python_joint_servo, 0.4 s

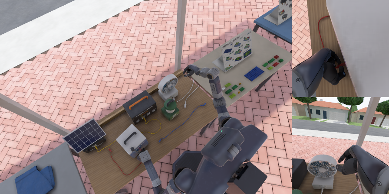R joints 49 66 -20 92 47 -90 34, 581 -366 368, 43 40 -81, 87 -43 25, 0, tips 15 35 125, 16 58 125, 6 43 74, -10 40 66, -22 39 60. L joints 77 37 -80 110 32 -98 125, 448 272 36, 40 -54 -74, 8 -78 62, 0, tips 20 -35 107, 19 -55 108, 7 -45 63, -10 -43 56, -22 -42 51. Torso joints 551. Base. Camera 122 294 1426, 44 -25 -87, -67 -74 -13
right.servo_j([0.853, 1.152, -0.354, 1.605, 0.823, -1.573, 0.596])
right.gripper.move(0.000)
right.move_thumb(0.015, 0.035, 0.125)
right.move_index(0.016, 0.058, 0.125)
right.move_middle(0.006, 0.043, 0.074)
right.move_ring(-0.010, 0.040, 0.066)
right.move_little(-0.022, 0.039, 0.060)
left.servo_j([1.338, 0.643, -1.393, 1.928, 0.565, -1.705, 2.175])
left.gripper.move(0.000)
left.move_thumb(0.020, -0.035, 0.107)
left.move_index(0.019, -0.055, 0.108)
left.move_middle(0.007, -0.045, 0.063)
left.move_ring(-0.010, -0.043, 0.056)
left.move_little(-0.022, -0.042, 0.051)
torso.move(0.551)
base.move(0.000, 0.000, 0.000)

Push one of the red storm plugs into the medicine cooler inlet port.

right.servo_j([0.851, 1.152, -0.355, 1.603, 0.822, -1.571, 0.596])
right.gripper.move(0.001)
right.move_little(-0.021, 0.039, 0.060)
left.servo_j([1.311, 0.653, -1.372, 1.906, 0.571, -1.704, 2.179])
left.move_thumb(0.023, -0.059, 0.091)
left.move_index(0.024, -0.034, 0.092)
left.move_middle(0.007, -0.045, 0.064)
left.move_ring(-0.011, -0.043, 0.056)
left.move_little(-0.021, -0.042, 0.051)
base.move(0.000, 0.000, 0.001)
